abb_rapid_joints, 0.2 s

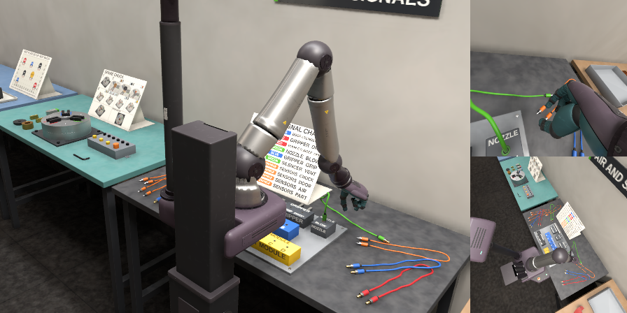R joints 15 40 -1 123 19 -22 10, 495 -123 932, 12 14 -98, 75 -66 0, 13, tips 15 27 124, 15 66 125, 7 44 74, -10 41 65, -21 39 59. Torso joints 785. Base. Camera -819 -749 1726, 68 61 -40, 67 -74 2
MoveAbsJ [14.6,40.0,-1.1,123.3,18.8,-22.0,9.9], vmax, fine, tool0;
g_MoveTo 12.9;
Set_thumb [15.4,27.2,124.3];
Set_index [15.0,66.5,125.2];
Set_middle [6.5,43.7,74.0];
Set_ring [-9.6,40.6,65.5];
Set_little [-21.3,38.8,59.2];
Set_torso [785.0];
Set_base [0.0,0.0,0.0];

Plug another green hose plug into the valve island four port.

MoveAbsJ [2.8,42.1,-13.3,117.0,24.6,-14.0,-0.2], vmax, fine, tool0;
g_MoveTo 12.2;
Set_thumb [15.4,27.3,124.3];
Set_index [14.9,66.1,125.2];
Set_middle [6.4,43.3,73.5];
Set_ring [-9.6,40.6,65.6];
Set_little [-21.0,38.8,59.2];
Set_base [-0.1,0.1,0.0];
